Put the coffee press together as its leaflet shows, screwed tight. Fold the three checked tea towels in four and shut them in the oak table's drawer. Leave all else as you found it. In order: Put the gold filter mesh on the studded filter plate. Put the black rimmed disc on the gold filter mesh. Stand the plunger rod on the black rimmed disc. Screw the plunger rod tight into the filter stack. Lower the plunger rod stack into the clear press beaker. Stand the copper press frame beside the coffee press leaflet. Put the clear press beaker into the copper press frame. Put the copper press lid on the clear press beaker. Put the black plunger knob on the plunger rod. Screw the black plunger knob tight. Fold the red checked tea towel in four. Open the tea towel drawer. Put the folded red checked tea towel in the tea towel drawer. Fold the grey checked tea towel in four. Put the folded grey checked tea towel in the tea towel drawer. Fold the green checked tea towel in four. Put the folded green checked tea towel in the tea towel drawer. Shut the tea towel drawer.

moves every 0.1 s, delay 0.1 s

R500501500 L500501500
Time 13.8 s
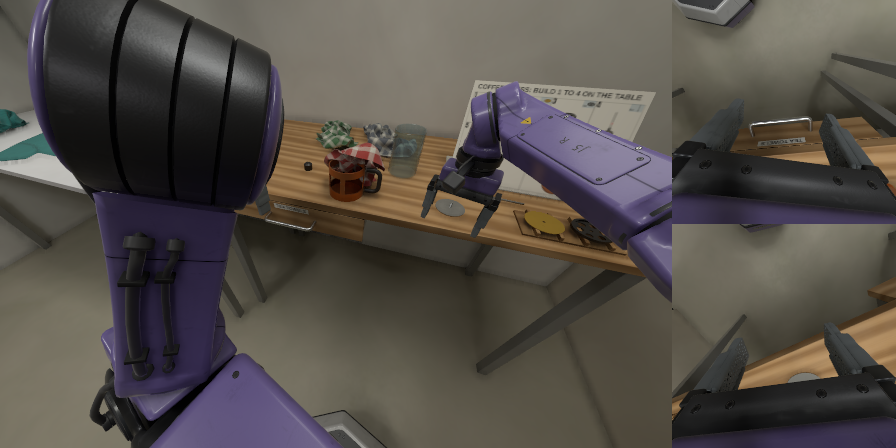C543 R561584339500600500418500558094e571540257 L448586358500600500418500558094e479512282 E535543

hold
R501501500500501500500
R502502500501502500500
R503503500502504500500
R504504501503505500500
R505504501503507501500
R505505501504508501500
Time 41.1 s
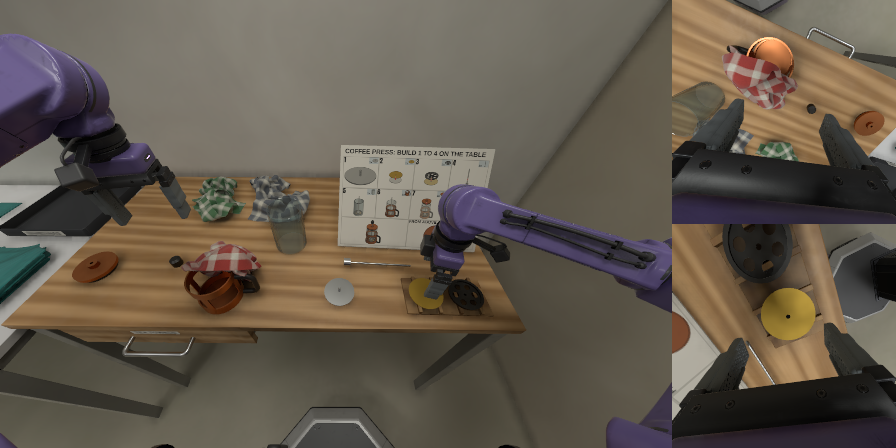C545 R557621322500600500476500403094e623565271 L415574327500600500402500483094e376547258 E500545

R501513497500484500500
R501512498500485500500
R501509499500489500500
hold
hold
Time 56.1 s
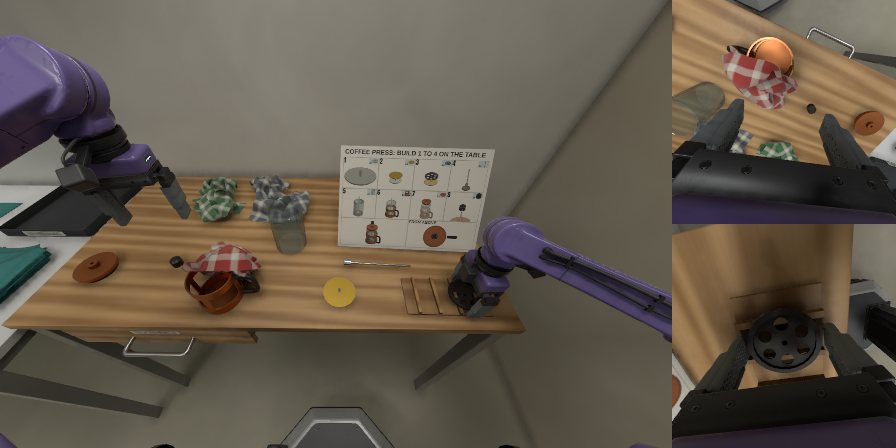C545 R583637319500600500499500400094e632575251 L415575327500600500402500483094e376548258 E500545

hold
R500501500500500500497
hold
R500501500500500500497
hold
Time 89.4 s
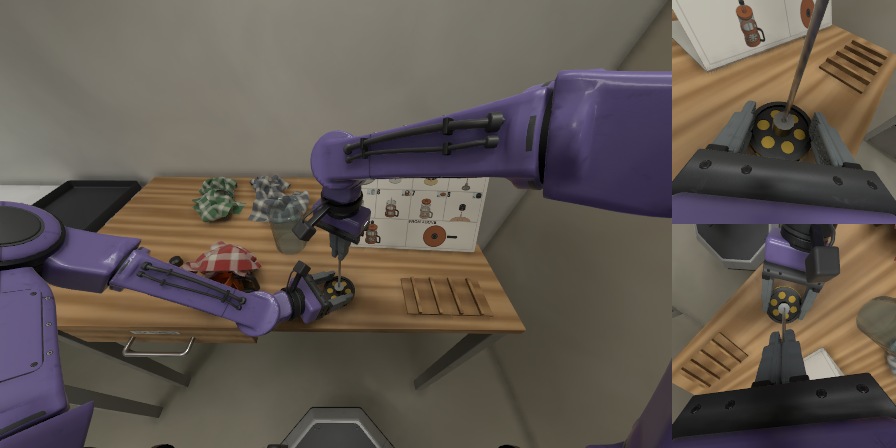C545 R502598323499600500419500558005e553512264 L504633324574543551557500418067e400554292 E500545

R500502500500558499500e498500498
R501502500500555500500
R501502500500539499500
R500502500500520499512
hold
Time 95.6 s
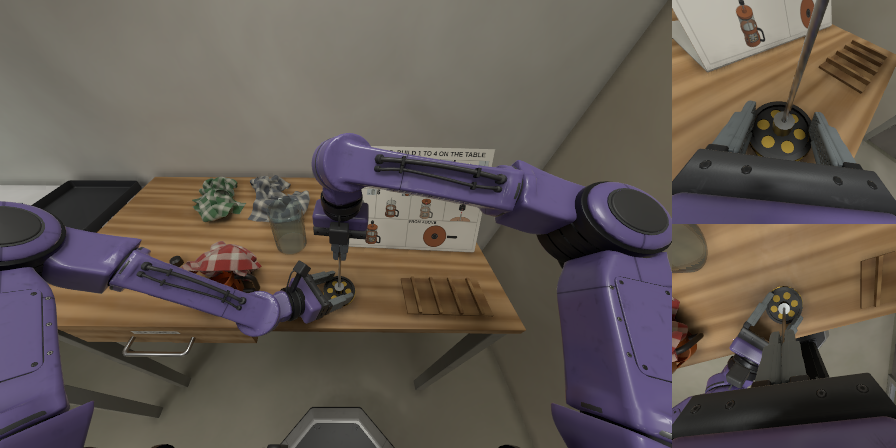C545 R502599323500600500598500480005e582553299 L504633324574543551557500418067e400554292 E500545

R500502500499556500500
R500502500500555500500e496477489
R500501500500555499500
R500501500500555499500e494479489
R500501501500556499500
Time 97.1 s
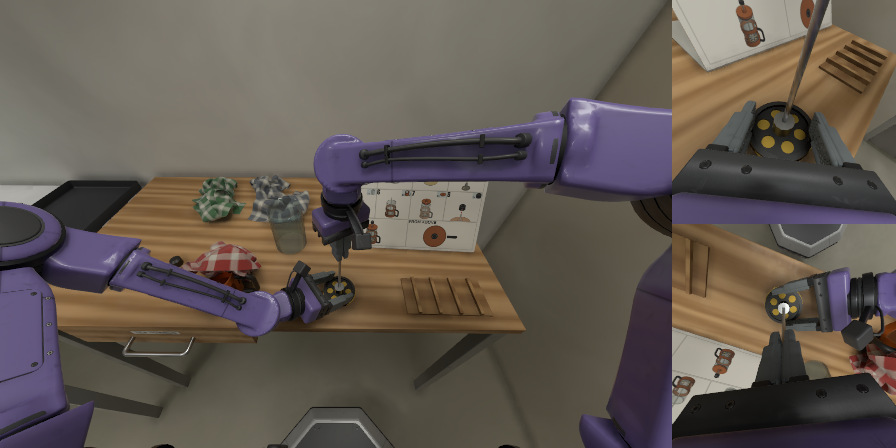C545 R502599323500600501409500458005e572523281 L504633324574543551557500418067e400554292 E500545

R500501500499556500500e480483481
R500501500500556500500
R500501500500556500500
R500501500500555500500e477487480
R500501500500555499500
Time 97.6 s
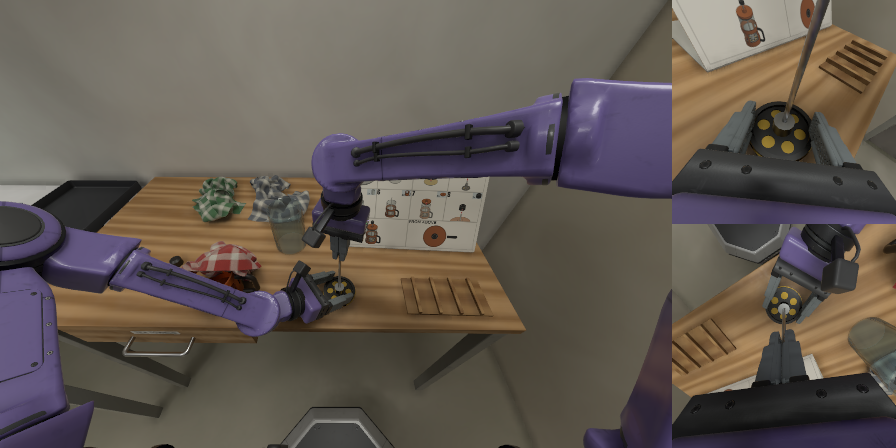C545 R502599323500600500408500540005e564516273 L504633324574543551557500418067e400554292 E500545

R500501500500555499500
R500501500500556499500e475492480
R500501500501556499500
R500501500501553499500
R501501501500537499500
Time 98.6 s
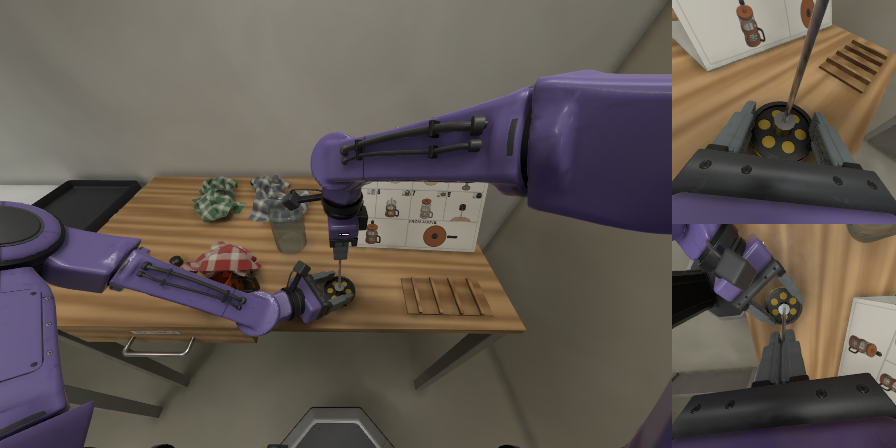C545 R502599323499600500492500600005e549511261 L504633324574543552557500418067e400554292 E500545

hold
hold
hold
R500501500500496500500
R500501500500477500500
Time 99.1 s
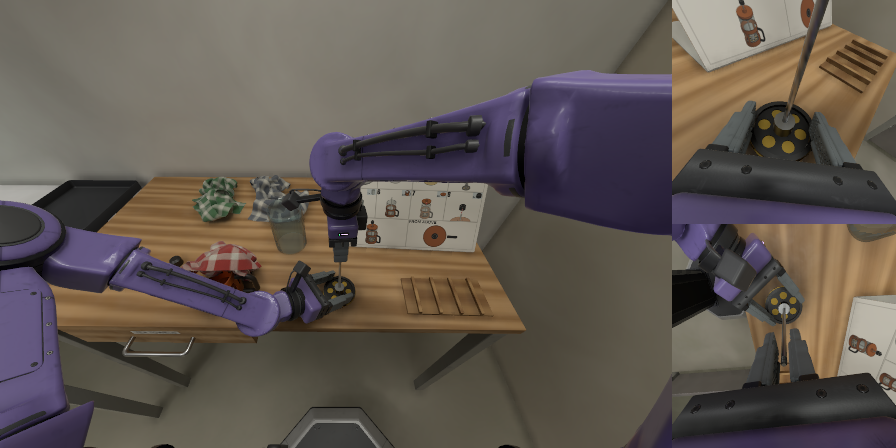C545 R502599323500600500492500600017e548511261 L504633324574543552557501418067e400554292 E500545

R501501500500456500500e523503516
R501501500500440500500
R501501501500435500500
R500501501500433500500e530512524
R499501500500433500500
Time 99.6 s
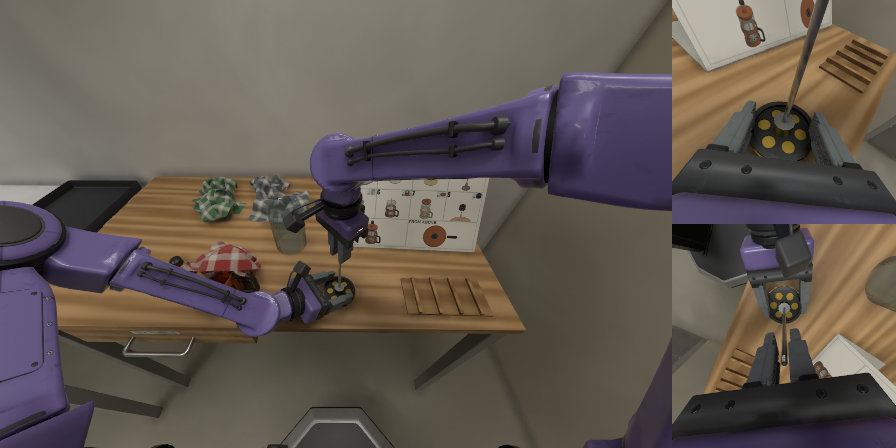C545 R502599323500600500429500571017e556513267 L504633324574543552557501418067e400554292 E500545

R499501500500433500500
R500501500500434500500e527518525
R501502500500434500500
R500502500500433500500
R500502501500433500500e521524523
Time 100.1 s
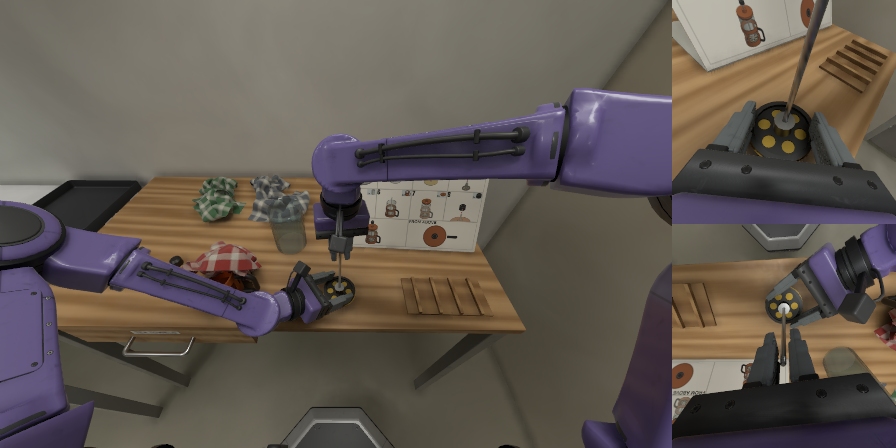C545 R502599323500600501402500478017e569520278 L504633324574543552557501418067e400554292 E500545

R500501500499433500500
R500501500499434500500
R500501500500434500500e515526520
R500501500500434500500
R500501501500433500500e513529519
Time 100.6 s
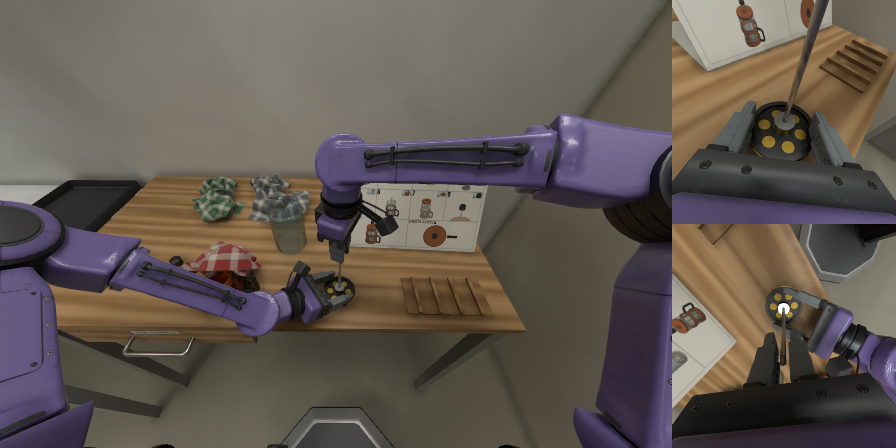C545 R502599323500600500466500406017e577530287 L504633324574543552557501418067e400554292 E500545

R500501501500433500500
R500502501500433500500e509529517
R500502500500433500500
R500502500500434500500e506529515
R500501500500434500500
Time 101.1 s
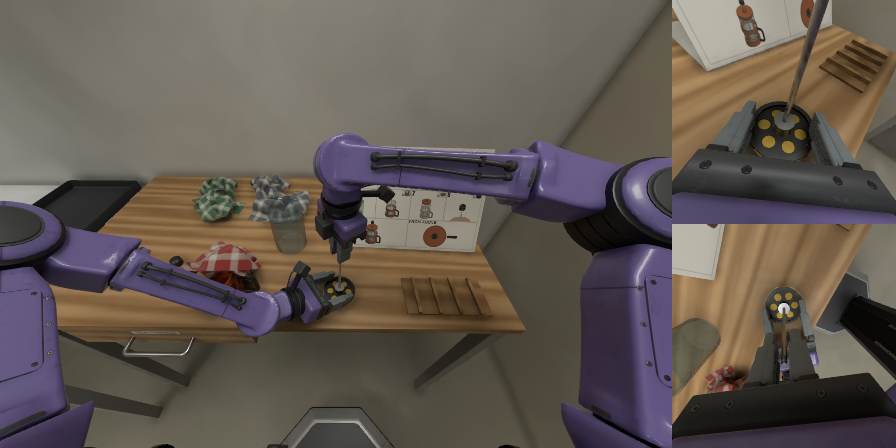C545 R502599323500600500561500421017e581542294 L504633324574543552557501418067e400554292 E500545

R500501500500433500500e502529513
R500501500500433500500
R500501500500433500500e500530511
R500502500500434500500
R500502500500433500500e496531510
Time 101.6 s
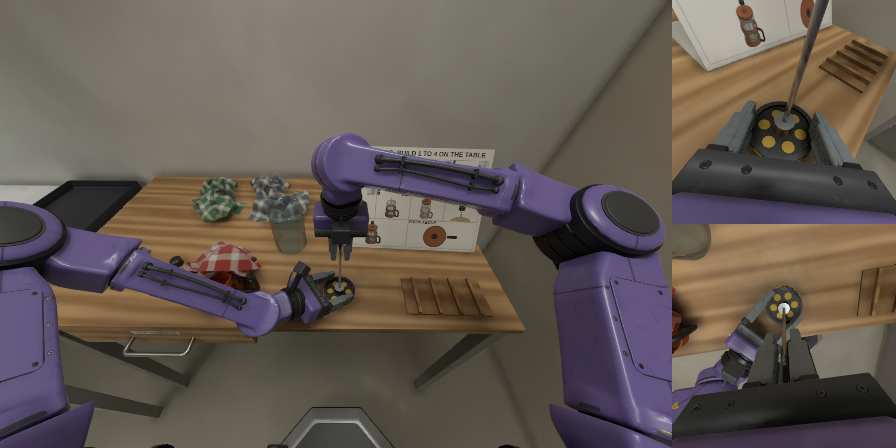C545 R502599323500600500600500509017e582554300 L504633324574543552557501418067e400554292 E500545

R500502500500433500500
R500501500500433500500
R500501500500434500500e493530507
R500501500500437500500
R500502501500456500500
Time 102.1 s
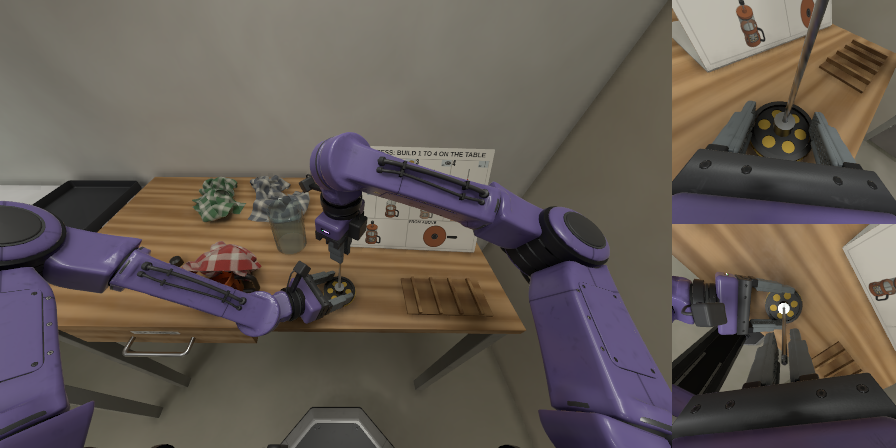C545 R502599323500600500546500589017e581566303 L504633324574543552557501418067e400554292 E500545

R500502501500477500500
hold
R500501500500499500483
hold
hold
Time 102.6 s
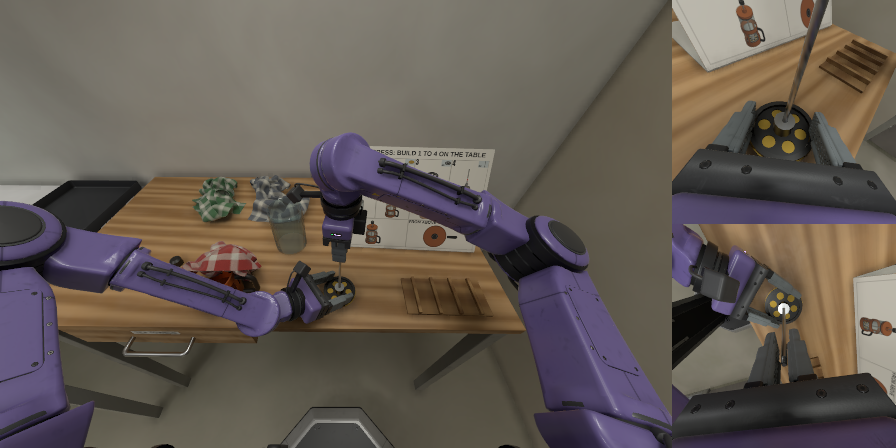C545 R502599323500600500518500598006e579572304 L504633324574543552557501418067e400554292 E500545

hold
R500501500
hold
R500502500500503500500
R500502500500519500500
R500502500500537500500
R500502500500550500500e505479496
R500502500500555500500
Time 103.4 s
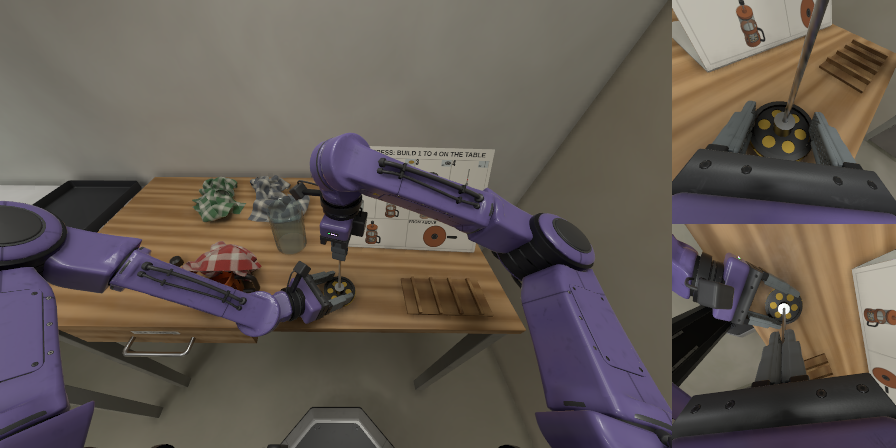C545 R502599323500600500529500596005e580569304 L504633324574543552557501418067e400554292 E500545

R501502500500555500500
R500502500499556499500e503476494
R500502500499555499500
R500502500499556499500
R500502500500556500500e501476492
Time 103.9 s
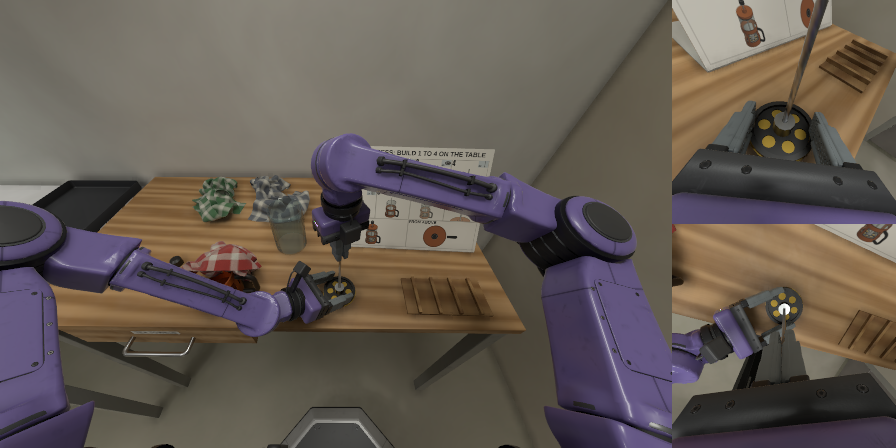C545 R502599323500600500593500537005e582559301 L504633324574543552557501418067e400554292 E500545

R500502500500556500500
R500502500499555500500e499479492
R500501500499555500500
R500501500499555500500e498478490
R500501500500556500500
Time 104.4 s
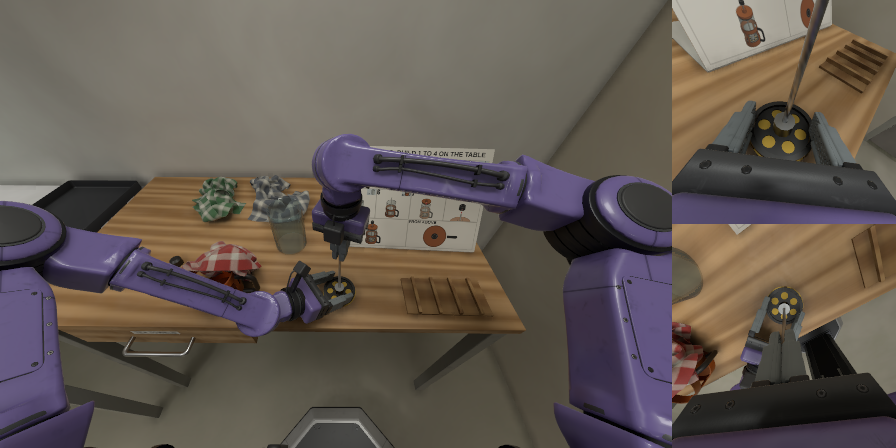C545 R502599323500600500590500456005e582549298 L504633324574543552557501418067e400554292 E500545

R500501500500556500500e496478489
R500501500500556500500
R500501500500555500500
R500501500500555499500e492477488
R500501500500555499500
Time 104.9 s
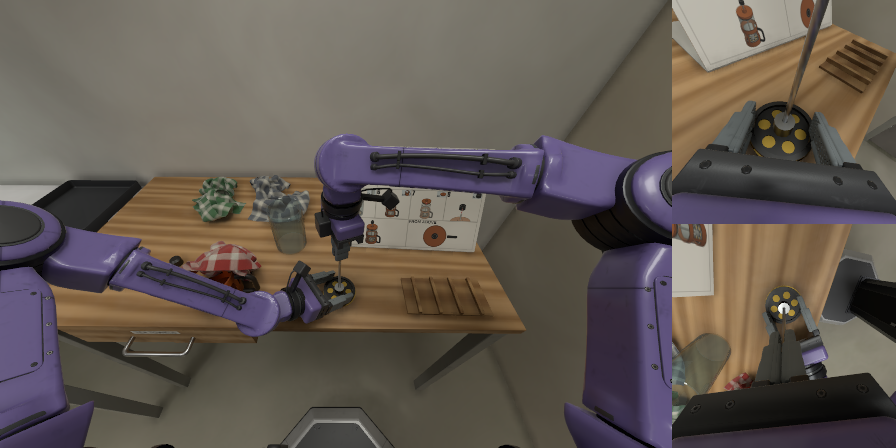C545 R502599323499600500527500404005e580538292 L504633324574543552557501418067e400554292 E500545

R500501501500556499500
R500501501500556499500e489478485
R500501501500556499500
R500501500500555499500
R500501500500555500500e485480482
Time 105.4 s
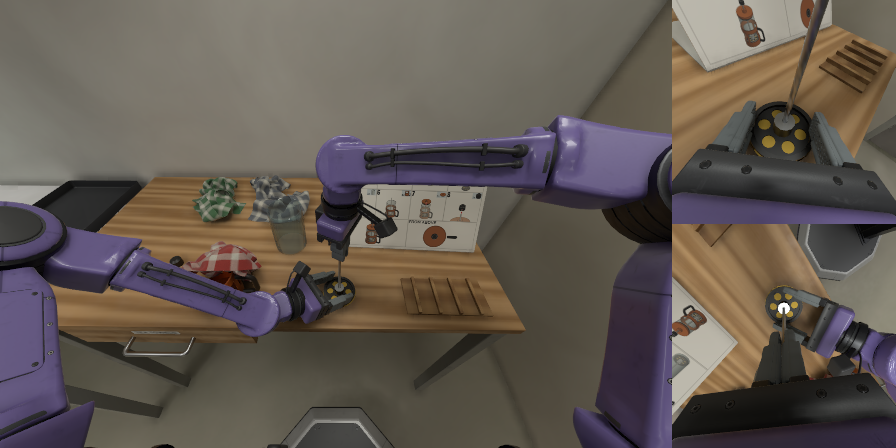C545 R502599323500600500447500415005e576529287 L504633324574543552557500418067e400554292 E500545

R500501500500555500500
R500501500500556500500
R500501501500556500500e481482482
R500501501500556500500
R500501501500556500500
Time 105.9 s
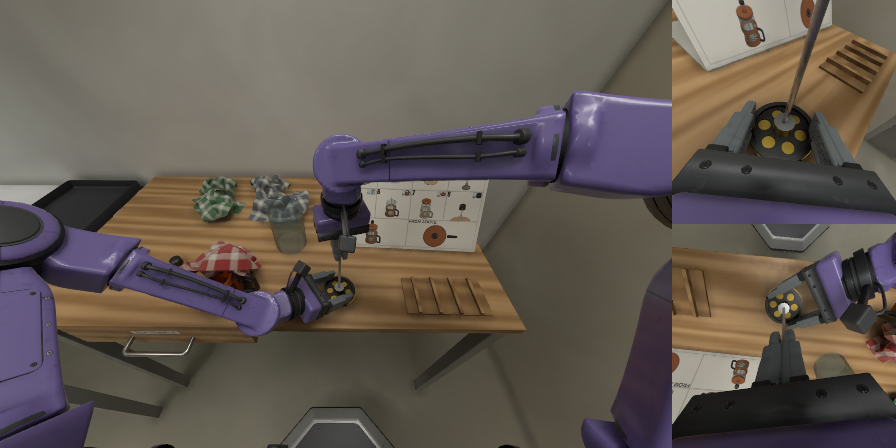C545 R502599323500600500402500483005e569520278 L504633324574543552557501418067e400554292 E500545

R501501501500556500500e478485481
R500501500500555500500
R500501500500555500500
R500501500500555499500e475490480
R500501501500556499500
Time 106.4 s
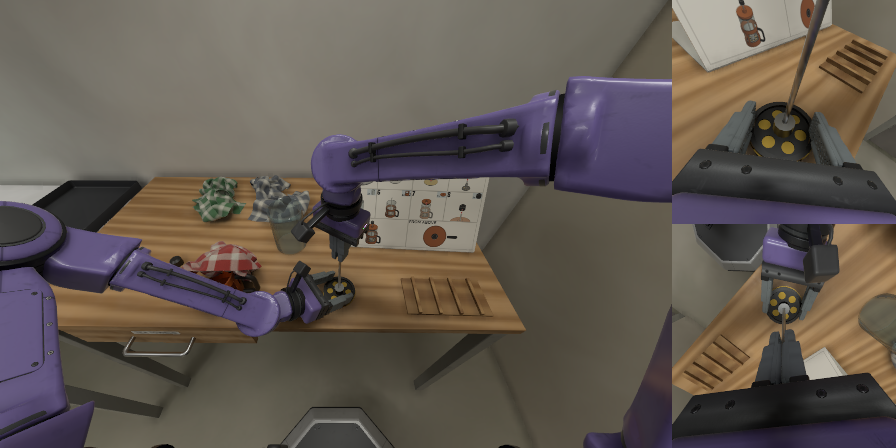C545 R502599323500600500421500561005e560514270 L504633324574543552557501418067e400554292 E500545

R501501501501556499500
R501501501501552499500
R501501501501537499500
hold
hold
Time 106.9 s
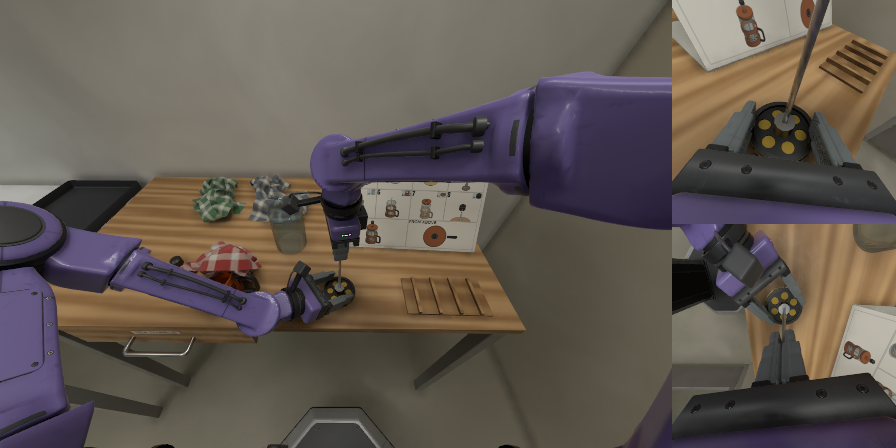C545 R502599323500600500487500599005e549511262 L504633324574543552557501418067e400554292 E500545

hold
hold
R501501500500500499512
hold
hold
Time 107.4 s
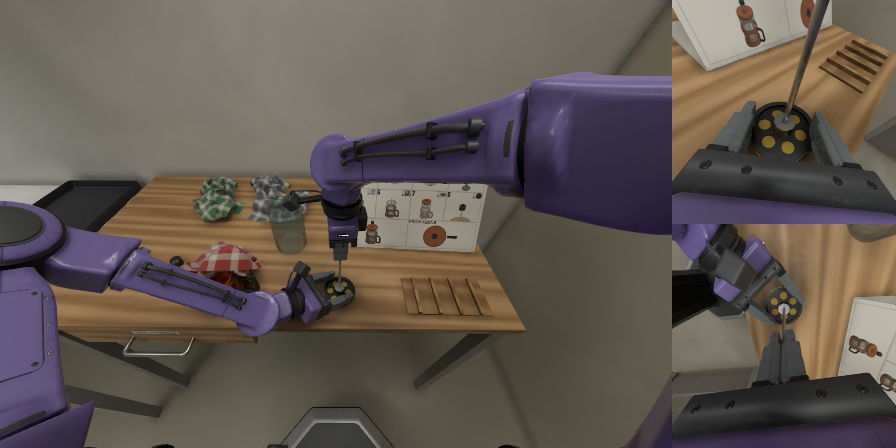C545 R502599323500600500492500600017e548511261 L504633324574543552557501418067e400554292 E500545

hold
R500501500500488500500e508501505
R500501500500466500500
R500501500500446500500
R500501501500436500500e531508523
R500501501500434500500
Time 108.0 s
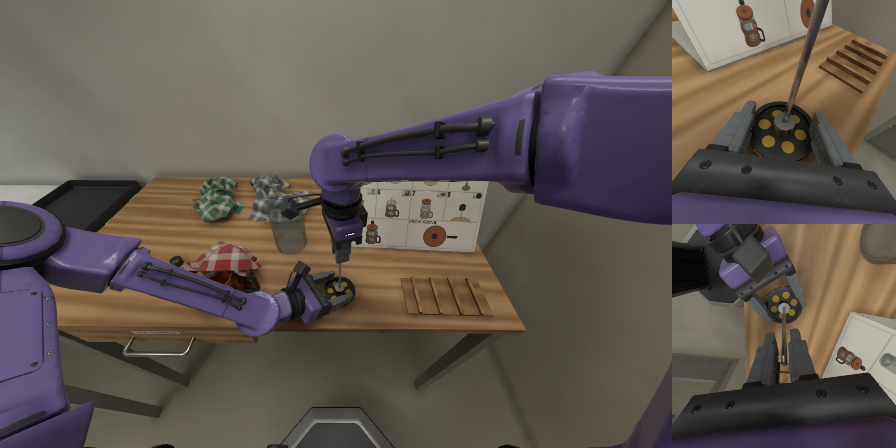C545 R502599323500600500462500592017e553512264 L504633324574543552557501418067e400554292 E500545

R500501501500434501500
R500501501500433500500e529515525
R500501500500433500500
R500501500500433500500
R500502500500434500500e524521524
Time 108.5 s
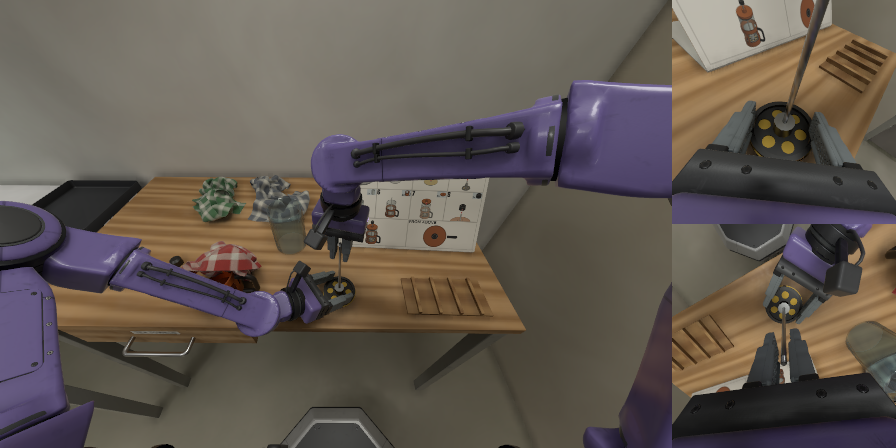C545 R502599323500600500402500518017e566517275 L504633324574543552557501418067e400554292 E500545

R500502500500434500500
R500502500500434500500
R500501501500433500500e518526521
R500501500500433500500
R500501500500433500500e515529521
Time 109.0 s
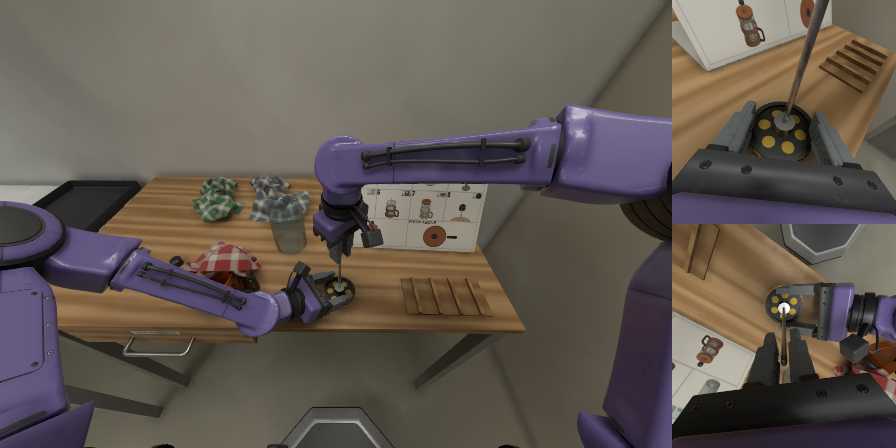C545 R502599323500600500432500427017e575527284 L504633324574543552557501418067e400554292 E500545

R500501500500433500500
R500502500500433499500e510528518
R500501501500434500500
R500502500500434500500e507528516
R500501500500434500500
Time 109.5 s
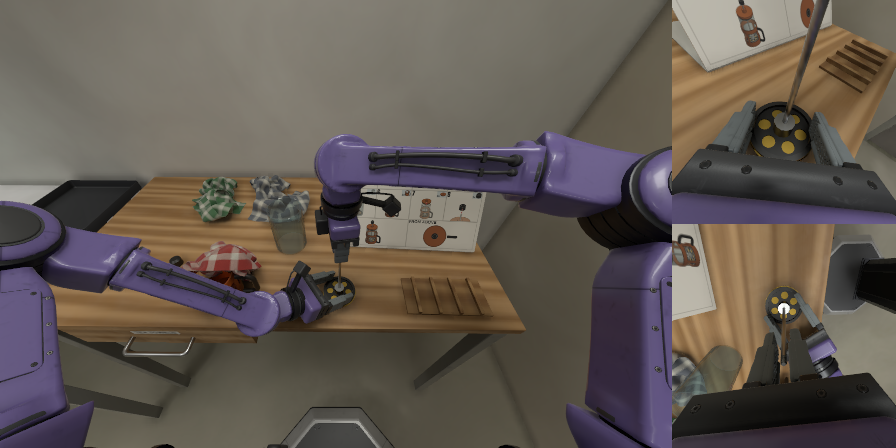C545 R502599323500600500526500403017e580539293 L504633324574543552557501418067e400554292 E500545

R500502500500433500500e504529514
R500501500500433500500
R500501501500433500500e501531513
R500501501500433500500
R500502500500433500500
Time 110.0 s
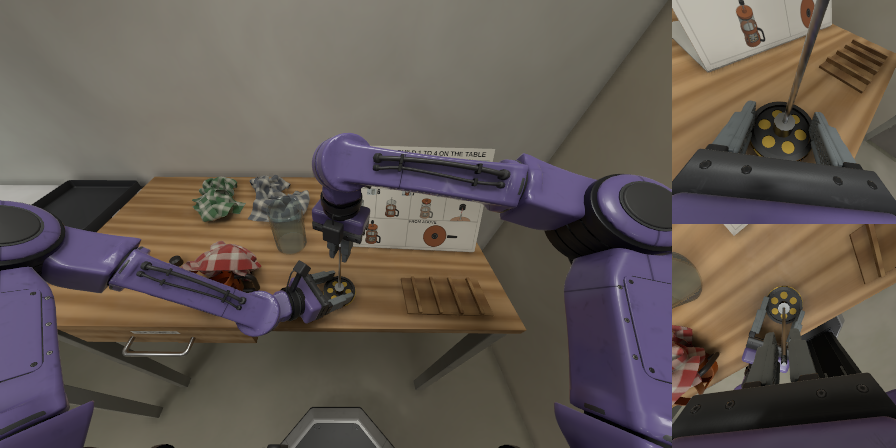C545 R502599323500600500595500470017e582550298 L504633324574543552557501418067e400554292 E500545

R500502500500434500500e499528509
R500501500500434500500
R500501500500434500500e495533509
R500501500500433500500
R500502500500433500500
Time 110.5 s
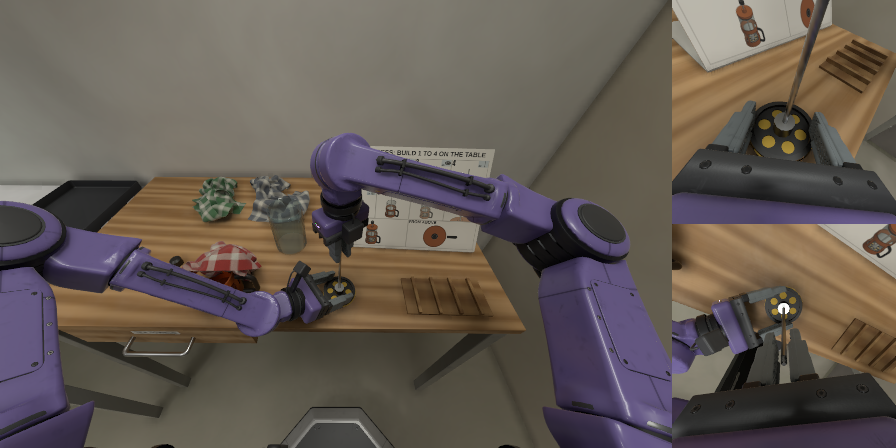C545 R502599323500600500577500564017e581563302 L504633324574543552557501418067e400554292 E500545

R500502501500445500500
R500502501500467500500
hold
R500501500500497500500
R500501500500500500483
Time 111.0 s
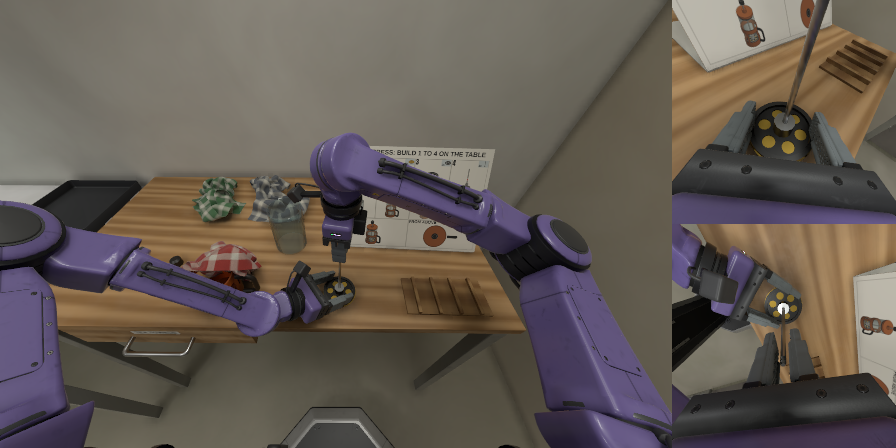C545 R502599323500600500518500598017e579571304 L504633324574543552557501418067e400554292 E500545

hold
R500501500
hold
hold
R500502500
R500502500500510500500
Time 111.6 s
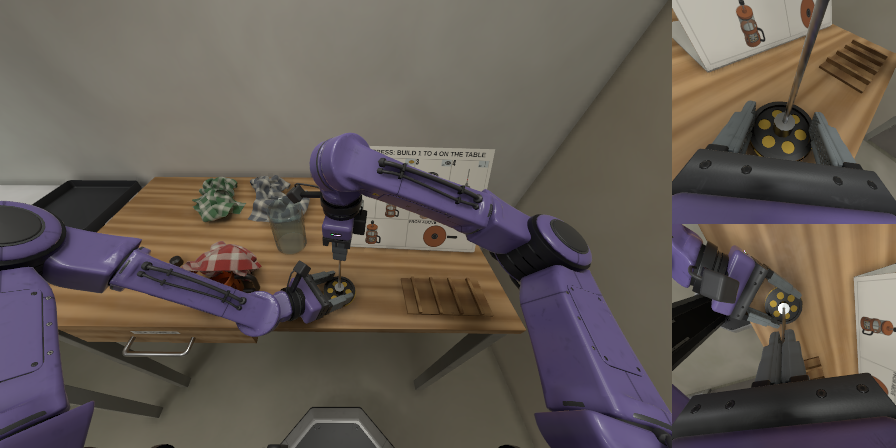C545 R502599323500600500518500598005e579571304 L504633324574543552557501418067e400554292 E500545

R500502500500528500500e504491498
R500502500500544500500
R500502501500553500500e505481496
R500502501500555500500
R500502501500556500500
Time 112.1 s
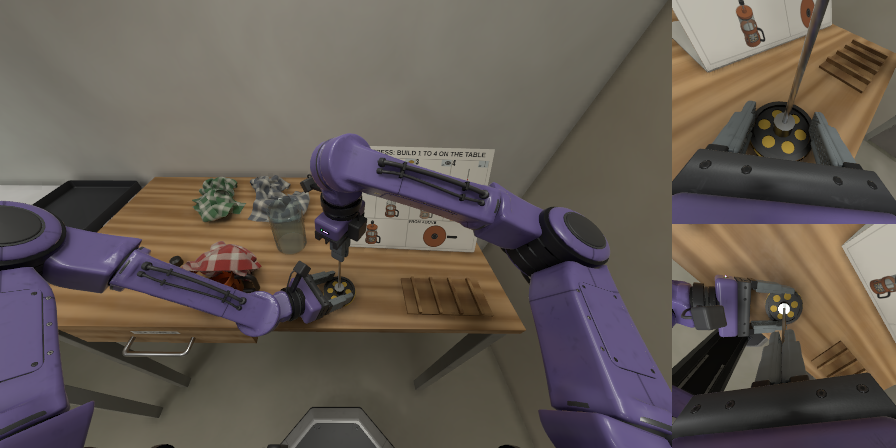C545 R502599323500600500564500577005e581567303 L504633324574543552557501418067e400554292 E500545

R500502500500556499500e504475493
R500502500500556499500
R500502500499555500500
R500502500499555500500e501477492
R500502500499555500500
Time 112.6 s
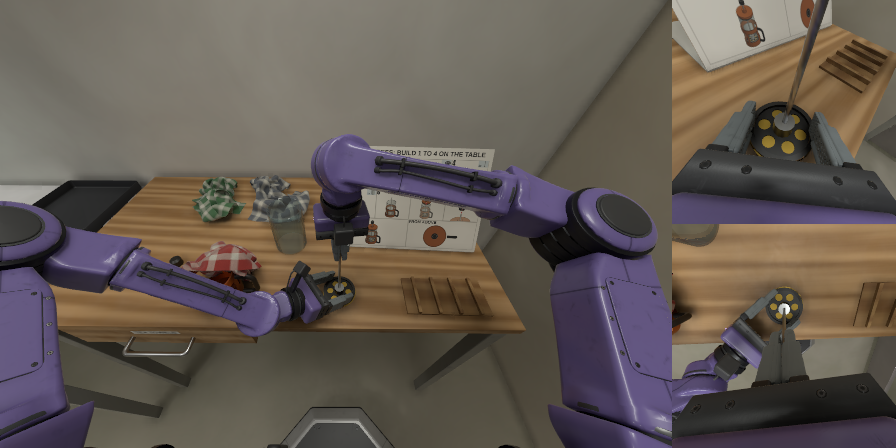C545 R502599323500600500600500504005e582556300 L504633324574543552557501418067e400554292 E500545

R500502500499556500500e499479492
R500502500500556500500
R500502500500556500500
R500502500500555500500e496477489
R500502501500555500500
